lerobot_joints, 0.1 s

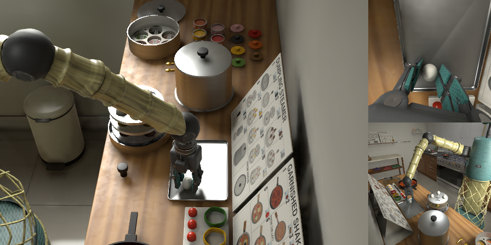R joints 116 30 11 79 -36 -42 -49, 834 -462 29, 0 1 -100, 82 -58 0, 43. Torso joints 743. Camera 621 -1546 1348, 14 70 -70, 97 -24 -5
{"j1.pos": 116.3, "j2.pos": 30.2, "j3.pos": 11.2, "j4.pos": 78.9, "j5.pos": -35.6, "j6.pos": -41.7, "j7.pos": -49.3, "grip.pos": 38, "t1.pos": 742.6}

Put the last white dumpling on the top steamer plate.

{"j1.pos": 116.4, "j2.pos": 30.1, "j3.pos": 11.3, "j4.pos": 78.7, "j5.pos": -35.6, "j6.pos": -41.9, "j7.pos": -49.4, "grip.pos": 38, "t1.pos": 742.6}
